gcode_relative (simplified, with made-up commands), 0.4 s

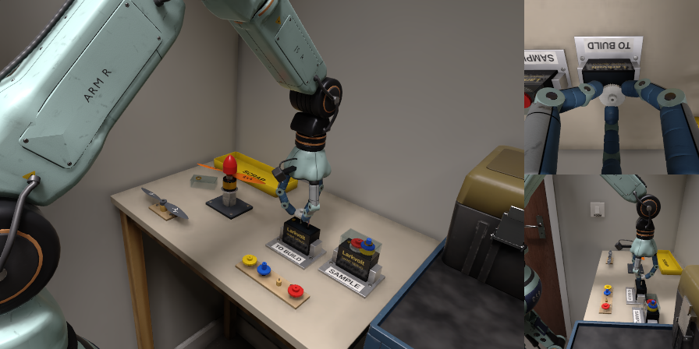R 511 -29 95, 0 0 -100, 52 86 0, 25, tips 0 -20 146, 18 11 146, -19 11 146. Base. Camera -65 -407 510, 68 59 -44, 67 -74 5

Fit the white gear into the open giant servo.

G91 G1 X-0.1 Y-0.9 Z-2.0 A0.0 B0.0 C0.0 S10.8
M100 (middle) 0.9 0.0 -0.9
